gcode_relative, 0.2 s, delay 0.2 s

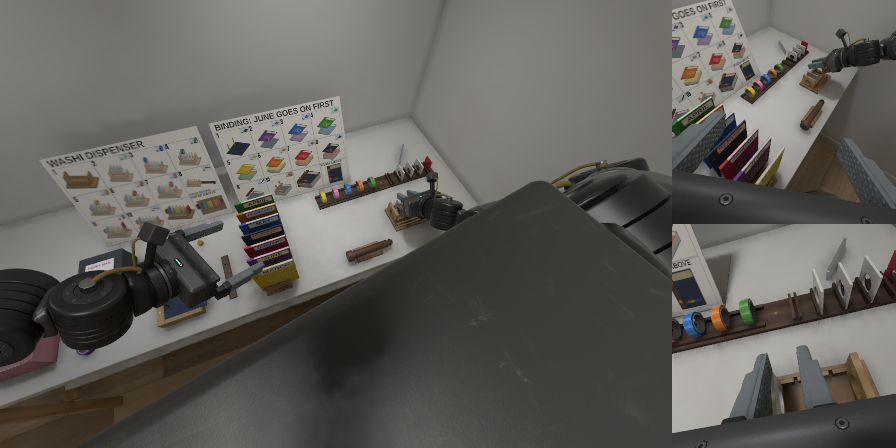R 439 -491 893, 78 -13 -61, -17 -99 0, 26. L 377 26 1159, 29 -80 -53, -95 -30 -7, 110. Base. Camera 106 -33 1606, 43 -25 -87, -50 -87 0

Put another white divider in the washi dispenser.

T1 G91 G1 X30.9 Y-26.1 Z-2.5
